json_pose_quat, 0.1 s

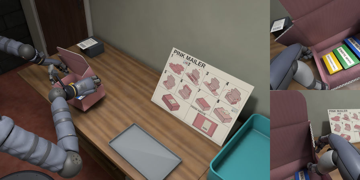R 573 -78 912, 61 43 -66, 77 -50 39, 40, tips 15 21 125, 24 80 126, 6 72 125, -10 40 66, -21 39 59. L 518 127 857, -2 -39 -92, -99 -12 7, 88, tips 19 7 123, 11 -97 124, 1 -94 125, -12 -97 122, -28 -97 106. Base. Camera 41 -922 1750, 52 53 -67, 71 -71 0
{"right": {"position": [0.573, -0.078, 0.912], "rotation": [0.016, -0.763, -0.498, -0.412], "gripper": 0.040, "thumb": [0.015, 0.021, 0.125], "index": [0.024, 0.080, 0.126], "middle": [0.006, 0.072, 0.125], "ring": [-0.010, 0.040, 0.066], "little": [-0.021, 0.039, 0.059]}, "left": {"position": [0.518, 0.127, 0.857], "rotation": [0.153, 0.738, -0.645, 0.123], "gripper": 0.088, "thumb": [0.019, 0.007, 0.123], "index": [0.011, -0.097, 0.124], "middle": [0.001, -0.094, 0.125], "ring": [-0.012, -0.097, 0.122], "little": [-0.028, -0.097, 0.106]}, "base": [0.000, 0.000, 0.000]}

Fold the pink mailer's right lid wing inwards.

{"right": {"position": [0.542, -0.075, 0.907], "rotation": [0.098, -0.726, -0.576, -0.363], "gripper": 0.025, "index": [0.021, 0.043, 0.115], "ring": [-0.010, 0.040, 0.067]}, "left": {"position": [0.516, 0.110, 0.846], "rotation": [0.144, 0.717, -0.668, 0.139], "gripper": 0.073, "thumb": [0.015, 0.001, 0.124], "index": [0.021, -0.096, 0.125], "middle": [0.004, -0.096, 0.125]}}
